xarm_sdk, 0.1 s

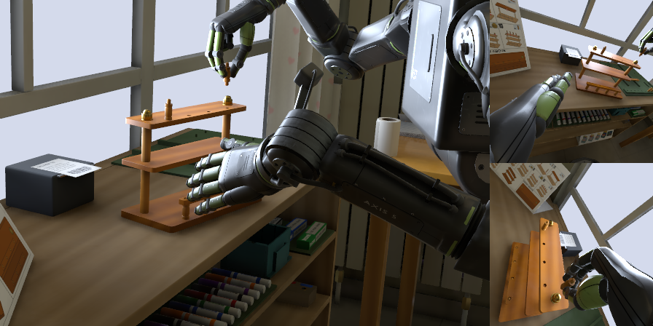R 410 -254 250, 5 4 -100, 91 40 6, 3, tips 14 39 124, 24 59 125, 6 54 125, -10 43 56, -22 41 51. L 336 202 158, -34 -74 -58, -93 37 7, 30, tips 56 -104 74, 27 -144 96, 4 -153 102, -18 -145 97, -40 -123 85. Base. Camera 371 1247 469, 0 -97 -26, -100 -1 6
right.set_servo_cartesian([410.1, -253.8, 249.7, 176.3, -0.9, 113.9])
right.set_gripper_position(24)
right.move_thumb(14.1, 39.1, 123.7)
right.move_index(24.0, 59.4, 125.1)
right.move_middle(5.9, 54.1, 124.8)
right.move_ring(-9.9, 42.8, 56.3)
right.move_little(-22.1, 41.5, 51.3)
left.set_servo_cartesian([335.9, 202.1, 158.4, 173.0, -54.5, -105.9])
left.set_gripper_position(263)
left.move_thumb(55.5, -103.9, 74.4)
left.move_index(27.2, -143.8, 96.4)
left.move_middle(4.1, -153.4, 102.1)
left.move_ring(-17.6, -144.9, 97.1)
left.move_little(-40.0, -123.2, 84.8)
base.move(0.0, 0.0, 0.0)

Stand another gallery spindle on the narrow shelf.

right.set_servo_cartesian([434.6, -208.0, 244.8, 175.9, -1.1, 113.9])
right.set_gripper_position(0)
right.move_thumb(16.1, 46.1, 121.7)
right.move_index(22.0, 52.4, 123.1)
right.move_middle(5.8, 53.2, 124.8)
right.move_ring(-10.1, 42.6, 56.4)
right.move_little(-21.7, 42.0, 51.7)
left.set_servo_cartesian([335.9, 202.2, 158.2, 173.1, -54.5, -105.9])
left.move_thumb(55.7, -103.8, 75.0)
left.move_index(26.7, -144.4, 95.8)
left.move_middle(4.0, -153.1, 102.4)
left.move_ring(-17.7, -145.4, 96.8)
left.move_little(-40.0, -123.6, 84.0)
base.move(0.1, 0.0, 0.0)
